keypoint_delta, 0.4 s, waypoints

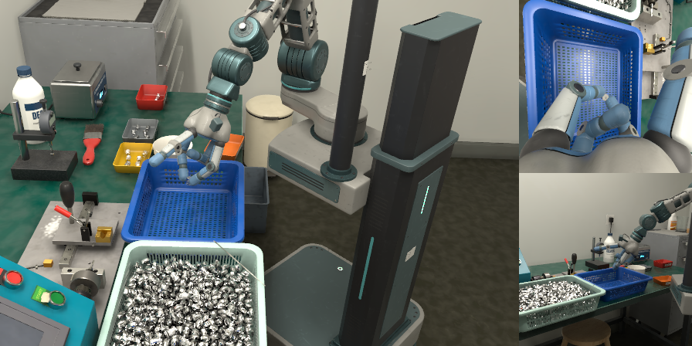R -121 663 1027, -33 85 -41, -78 0 63, 8, tips 0 -14 157, 126 0 136, 0 13 158, 23 0 98. Camera 1546, 3 53 85, 100 -6 0

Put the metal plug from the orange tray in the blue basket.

R498500495495499502507500492t500506497i499500500m500492496r500500500
